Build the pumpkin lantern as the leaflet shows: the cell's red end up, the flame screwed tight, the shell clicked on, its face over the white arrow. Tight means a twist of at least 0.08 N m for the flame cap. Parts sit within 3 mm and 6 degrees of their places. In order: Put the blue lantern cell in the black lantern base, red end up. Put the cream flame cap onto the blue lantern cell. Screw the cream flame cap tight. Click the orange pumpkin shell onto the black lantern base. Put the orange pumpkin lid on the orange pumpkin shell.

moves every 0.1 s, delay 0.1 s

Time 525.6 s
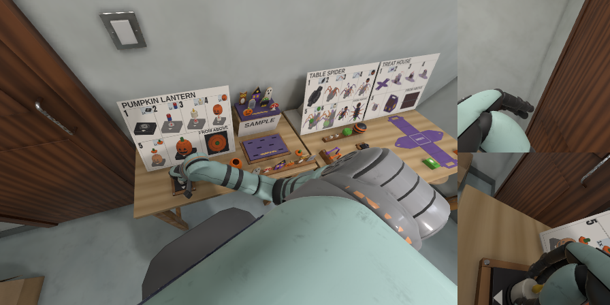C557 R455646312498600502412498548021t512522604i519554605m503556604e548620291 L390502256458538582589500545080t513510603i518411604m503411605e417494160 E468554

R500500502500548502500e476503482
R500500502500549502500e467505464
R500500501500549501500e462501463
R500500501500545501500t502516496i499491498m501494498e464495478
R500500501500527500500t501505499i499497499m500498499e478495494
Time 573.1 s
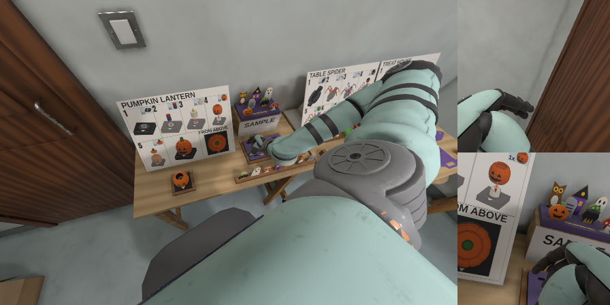C557 R527631341455589504506499600035t513508605i513574606m505537562e597545326 L391502256458538582589500545080t513510603i518411604m503411605e417494160 E468554

R550501516500484500500t500502500i500497500
R549500515500484499500t500501500i500496500m500500501
R547500514500484499500
R544500511500486499500t500504500i500495500
R541500510500487498500i500495500
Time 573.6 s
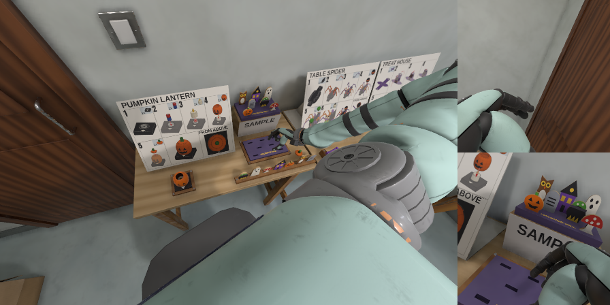C557 R554632349457590491476498597027t513513605i513568606m505537562e607530311 L391502256458538582589500545080t513510603i518411604m503411605e417494160 E468554

R540500510500487498500t500506499i500494499
R543501510500486499500t500502500i500497500
R546502508499485499500t500504500i500495500
R547505506499484499500t500505499i500494499
R544508504500484499500t500499500i500499500
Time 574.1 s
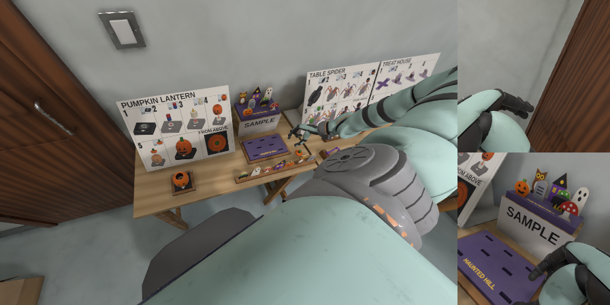C557 R579633355463591480451499587018t513518604i513561605m505537562e608530310 L391502256458538582589500545080t513510603i518411604m503411605e417494160 E468554

R535512502500486499500t500501500i500499500
R526514500500489498500t501513497i502487497m500500499
R515513499501492498500t500502500i500498500m501500500e496518509
R506510498501495499500t501509498i501491498m500500499e495512508
R501505498t500495501i499505501m500500501e498506503
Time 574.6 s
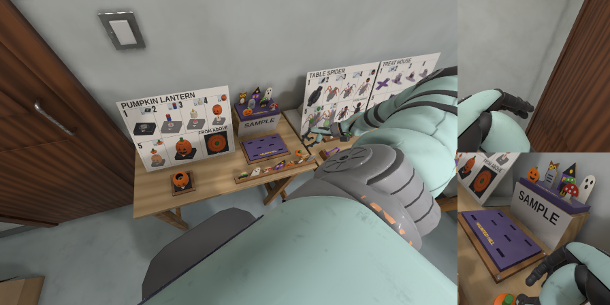C557 R594641355469591473433500574007t513525603i514553604m506537562e606542315 L390502256458538582589500545080t513510603i518411604m503411605e417494160 E468554

Ri499504501
hold
hold
hold
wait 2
R498497499
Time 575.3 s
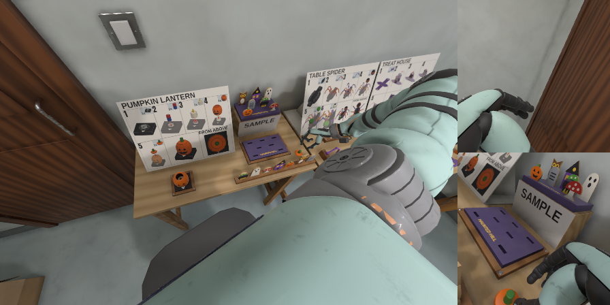C557 R594642355470591473433500574013t513521604i513557605m505537563e606543316 L390502256458538582589500545080t513510603i518411604m503411605e417494160 E468554

hold
hold
R498502498
R496507497
R495511497
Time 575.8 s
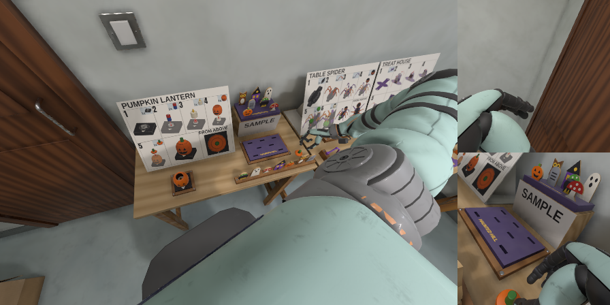C557 R593643354470591473433500574013t513521604i513557605m505537563e606543316 L390502256458538582589500545080t513510603i518411604m503411605e417494160 E468554

R494512496
R495511496
R496509496
R497505497
hold
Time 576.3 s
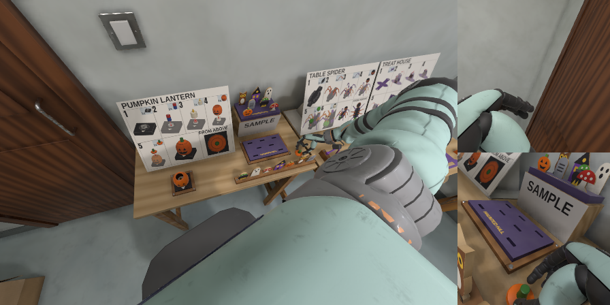C557 R591650353470591473433500574013t513521604i513557605m505537563e605548317 L390502256458538582589500545080t513510603i518411604m503411605e417494160 E468554

R499498499
Rt500502500i500498500
Rt500504500i500496500
Ri500496500
Rt499503500i500495500
Rt499503500i500495500
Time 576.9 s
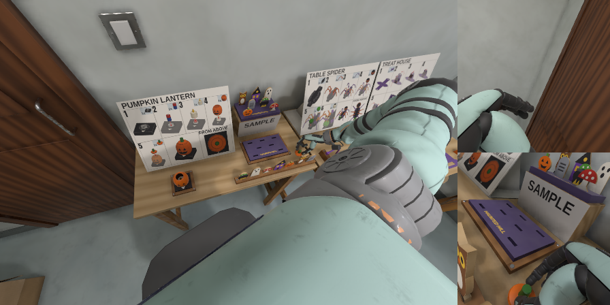C557 R591650353470591473433500574008t513525604i513553605m505537563e605549317 L390502256458538582589500545080t513510603i518411604m503411605e417494160 E468554

Ri500495500
Rt500503500i500495500
Rt500503500i500495500
Rt501502500i501497499m500500499
Rt501503499i501496498m500500497
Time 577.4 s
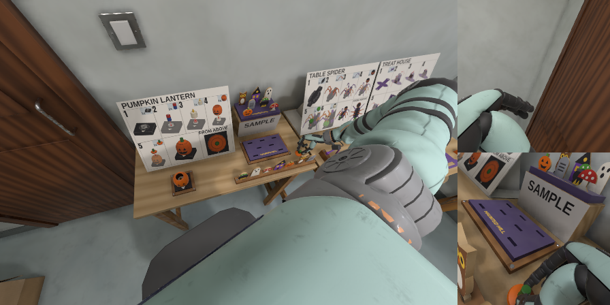C557 R591650353470591473433500574003t512527604i513548606m505537563e605548317 L390502256458538582589500545080t513510603i518411604m503411605e417494160 E468554

R500498499t501506499i501494498
R500494499t500506499m500500497
R499489499m500500497
R499484500
R499482499
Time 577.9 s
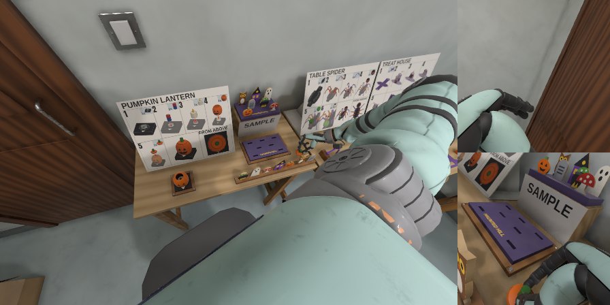C557 R591647353470591473433500574003t513527605i513548606m505537558e606547316 L390502256458538582589500545080t513510603i518411604m503411605e417494160 E468554

R500483499
R500486499
R499492499
hold
hold
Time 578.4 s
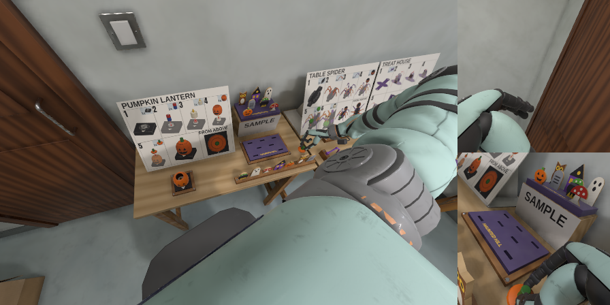C557 R591641353470591473433500574003t512527605i513548606m505537558e607541314 L390502256458538582589500545080t513510603i518411604m503411605e417494160 E468554

R494490499
R486481498499500501500
R475477496
R465476494499501501500
R457480492498501502500
